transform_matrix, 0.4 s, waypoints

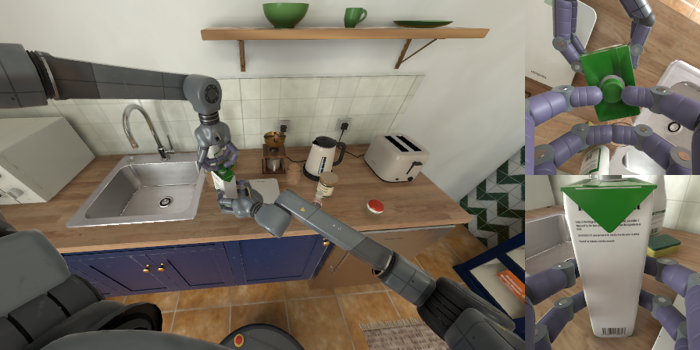R 551 297 82, 48 83 -28, 87 -50 0, 50, tips 22 -35 176, 22 35 175, -22 35 176, -22 -35 176. L 576 331 191, 0 0 -100, -72 70 0, 18, tips 23 17 157, 22 -20 157, -22 -6 155, -22 6 155. Camera 130 25 610, 71 22 -67, 29 -96 0
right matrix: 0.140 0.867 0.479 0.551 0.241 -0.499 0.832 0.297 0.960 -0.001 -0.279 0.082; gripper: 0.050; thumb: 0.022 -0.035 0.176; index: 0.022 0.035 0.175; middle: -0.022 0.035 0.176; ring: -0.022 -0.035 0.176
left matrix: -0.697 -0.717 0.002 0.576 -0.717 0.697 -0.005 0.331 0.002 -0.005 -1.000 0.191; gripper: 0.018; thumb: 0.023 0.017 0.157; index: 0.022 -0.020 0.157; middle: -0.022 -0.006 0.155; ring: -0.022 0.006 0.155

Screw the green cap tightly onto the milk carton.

right matrix: 0.144 0.866 0.480 0.551 0.242 -0.501 0.831 0.296 0.960 -0.004 -0.282 0.082; gripper: 0.036; thumb: 0.022 -0.024 0.173; index: 0.022 0.019 0.172; middle: -0.022 0.018 0.172; ring: -0.022 -0.019 0.172
left matrix: -0.759 -0.651 0.002 0.577 -0.651 0.759 -0.006 0.329 0.003 -0.006 -1.000 0.187; gripper: 0.003; thumb: 0.022 -0.003 0.142; index: 0.022 0.011 0.136; middle: -0.022 0.021 0.135; ring: -0.022 -0.021 0.134
